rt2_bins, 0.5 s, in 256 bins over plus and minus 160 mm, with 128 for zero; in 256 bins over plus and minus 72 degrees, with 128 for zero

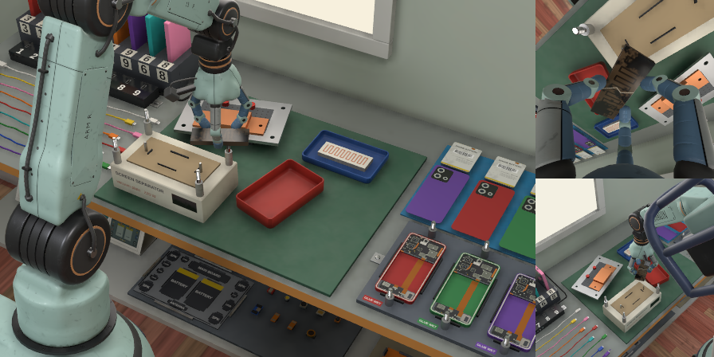R 405 3 165, 1 1 -100, 88 47 1, 50, tips 0 -36 146, 27 16 146, -27 16 146. Base. Camera -679 -787 1222, 63 40 -66, 52 -85 -2

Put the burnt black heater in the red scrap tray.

0 154 57 106 128 129 197 192 128 128 128 128 128 128 128 128 128 128 128 128
